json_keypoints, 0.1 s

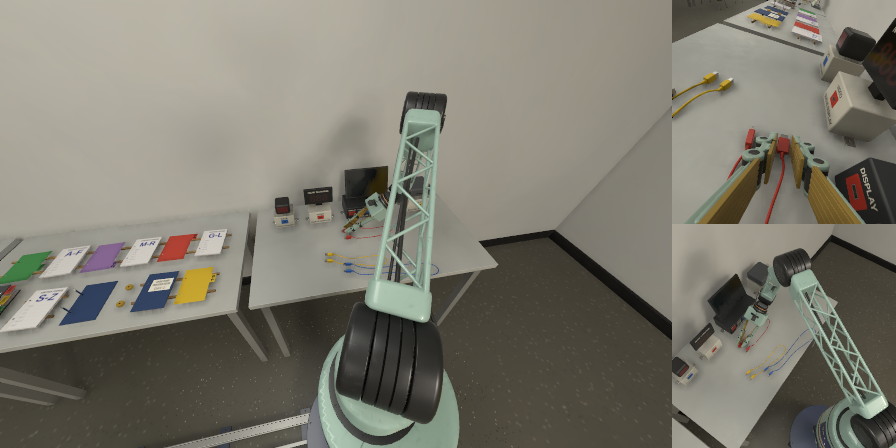R 497 -626 32, 56 48 -68, 74 -65 14, 24. Base. Camera 28 144 910, 42 -59 -69, -81 -59 0
{"arm": {"points": [430.0, -684.2, 112.7, 480.4, -611.6, 28.6, 513.1, -640.4, 34.8]}, "base": [0.0, 0.0, 0.000]}

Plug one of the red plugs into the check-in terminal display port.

{"arm": {"points": [429.5, -683.6, 112.7, 482.0, -612.8, 28.8, 511.5, -639.2, 34.6]}, "base": [0.1, 0.1, 0.000]}
